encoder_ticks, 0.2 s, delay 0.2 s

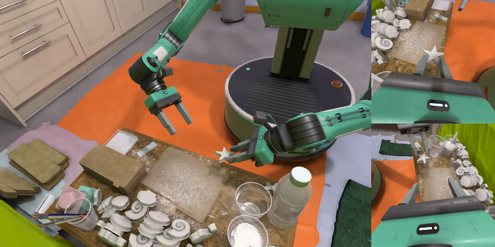R joints 16 40 -15 104 -98 68 -73, 579 -235 470, 31 73 -60, 93 -11 34, 78. L joints 24 8 -33 93 54 -69 127, 582 -64 414, 18 -76 -62, -98 -12 -14, 34. Torso joints 237. Camera 977 51 963, -59 -39 -71, -46 88 -11
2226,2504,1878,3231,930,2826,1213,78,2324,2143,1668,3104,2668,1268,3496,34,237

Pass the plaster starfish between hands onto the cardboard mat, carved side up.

2230,2496,1869,3226,921,2821,1213,78,2396,2072,1612,3020,2671,1291,3373,0,237
